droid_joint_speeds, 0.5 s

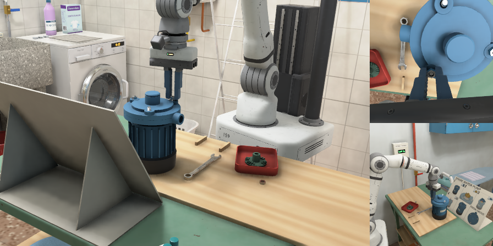R joints -8 15 97 0 68 162, 551 74 200, 0 0 -100, 45 -89 -1, 12. Torso joints 422. Base. Camera 1234 792 493, -67 -66 -35, -71 71 3

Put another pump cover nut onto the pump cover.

[0.00, 0.00, 0.00, 0.00, 0.00, 0.00, 0.75, 0.000, 0.000, 0.000, 0.000]
